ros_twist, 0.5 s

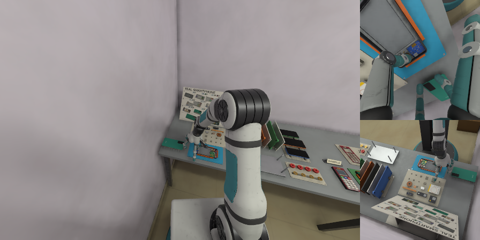R 538 82 30, 5 16 -99, 27 95 17, 72, tips 0 -43 147, 113 -36 129, 26 36 147, -26 36 147, -107 -35 135. Base. Camera 25 184 780, 73 -2 -69, -3 -100 0

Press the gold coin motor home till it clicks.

twist: {linear: {x: -0.003, y: -0.001, z: -0.041}, angular: {x: 0.00, y: 0.00, z: 0.00}}
gripper: {position: 0.073}
thumb: {thumb_x: 0.000, thumb_y: -0.004, thumb_z: 0.001}
index: {index_x: 0.000, index_y: 0.000, index_z: 0.000}
middle: {middle_x: 0.000, middle_y: 0.000, middle_z: 0.000}
ring: {ring_x: 0.000, ring_y: 0.000, ring_z: 0.000}
little: {little_x: 0.000, little_y: 0.000, little_z: 0.000}
cmd_vel: {linear: {x: 0.000, y: 0.000}, angular: {z: 0.000}}
